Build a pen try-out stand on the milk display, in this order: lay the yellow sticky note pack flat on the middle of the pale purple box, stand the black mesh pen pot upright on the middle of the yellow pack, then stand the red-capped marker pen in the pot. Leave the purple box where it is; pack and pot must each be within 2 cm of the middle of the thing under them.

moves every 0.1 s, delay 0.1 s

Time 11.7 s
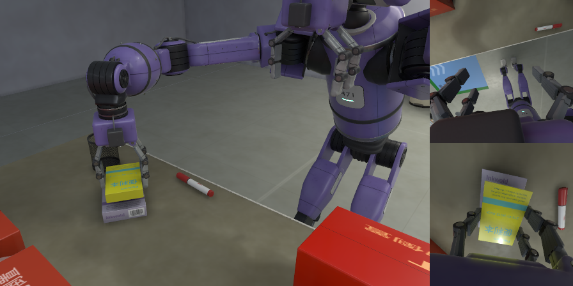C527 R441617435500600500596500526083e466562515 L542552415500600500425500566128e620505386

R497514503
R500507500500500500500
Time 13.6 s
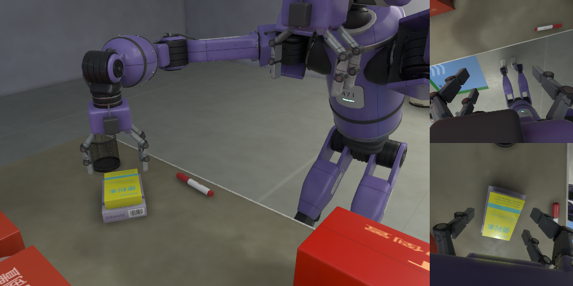C527 R435608444499600500594501533113e465557523 L542552415500600500425500566128e620505386

R477484544500493499500
R476486546500493500500
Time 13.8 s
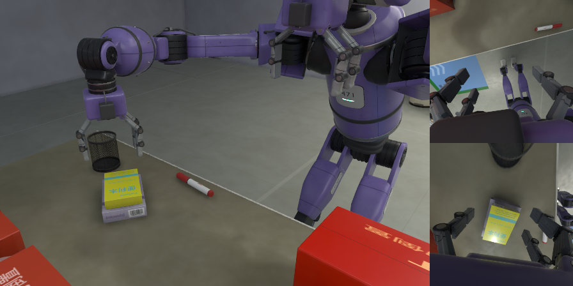C527 R430604454500600499592500538113e465554530 L542552415500600500425500566128e620505386

R476486546501492500500e503485532
R476487545501492500500
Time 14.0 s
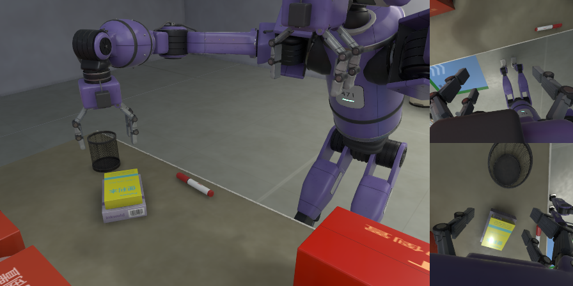C527 R426602462500600500591500542113e465553534 L542552415500600500425500566128e620505386

R478492542500494500500
R481501537500495500500
